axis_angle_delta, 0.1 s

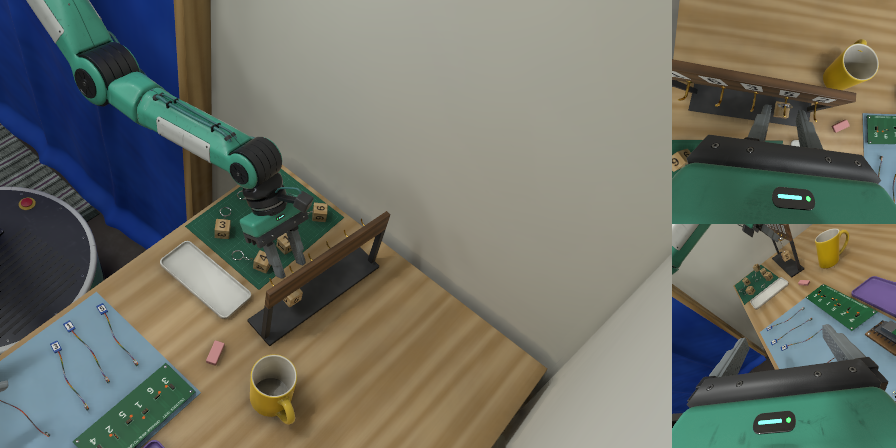R 616 -289 963, 37 81 -45, 82 -52 -24, 110. L 879 140 943, 54 -14 -83, -25 -97 0, 38. Camera 1202 -455 1963, -24 56 -79, 83 55 14

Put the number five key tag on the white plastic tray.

right position: 0.0 0.0 0.0; rotation: -0.54 -0.82 0.20 0.1
left position: 0.9 -0.1 -1.3; rotation: 0.00 -1.00 0.05 0.2
